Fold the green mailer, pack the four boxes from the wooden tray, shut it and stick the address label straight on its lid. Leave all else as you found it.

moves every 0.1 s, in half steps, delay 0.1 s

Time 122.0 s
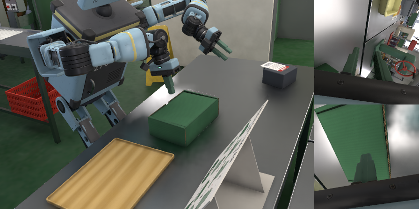C529 R501642531522597486421526555000e428588492 L565627580567550444538413468030e542587685

R430482412500506500500e408500458
R428482411500508500500e406502464
R428490411499508502500e404504470
R435492418499506502500e411506477
R459494450 L500500500
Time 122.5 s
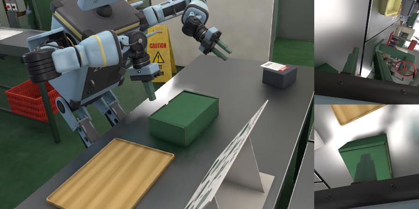C529 R483637507520597484425526561000e404586482 L565628580567550444538413468030e542587685

R485498482
R500500500500500500500
R502500501
hold
B497504500
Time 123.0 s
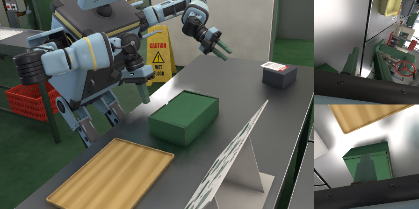C529 R480637503520597484425526561000e396587481 L565628580567550445538413468030e542587685

B491511500
B485519500
B481525500
B477529500
B475531500
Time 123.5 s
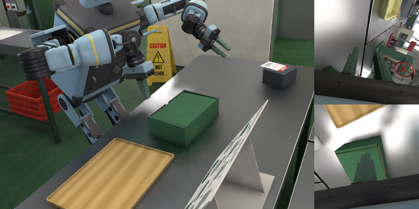C529 R480637514520597484425526561000e397587490 L565628591567550445538413468030e542587694

B475532501
B476531501
B479527500
B484521500
B489514500
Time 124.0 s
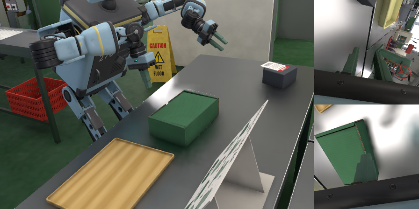C529 R481637535520597484425526561000e397587511 L566628612567550444538413469030e542587716

B494507500
hold
hold
hold
hold
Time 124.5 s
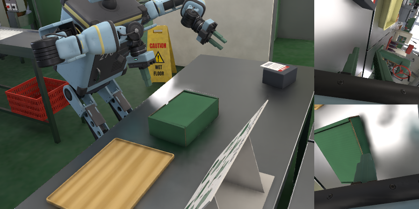C529 R481637538520597484425526561000e397587516 L565628615567550445538413468030e542587721

hold
L547500523500504500500
L597498543500510500500
L619498556500512500500
L618498558500512500500
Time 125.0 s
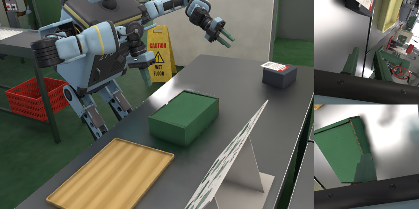C529 R481637538520597484425526561000e397587516 L579628621564550442537413467030e540590728

L615498556500512500500
L611498553500510500500
L605498549500510500500
L596498545500510500500
L572498533501508498500
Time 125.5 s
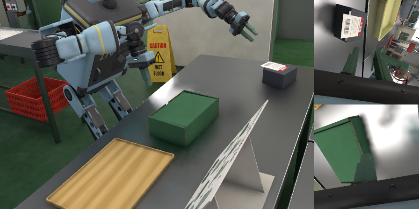C529 R481637538520597484425526561000e397587516 L609627635558550435534413463030e536594736

L533498516
L505498503500500500500
hold
hold
L500502500
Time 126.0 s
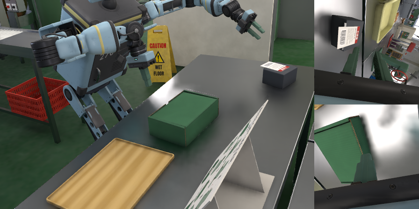C529 R480637538520597484425526561000e397587516 L615626638556550434533413462030e537593735

hold
hold
L498502499
hold
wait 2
L496532495495500494500
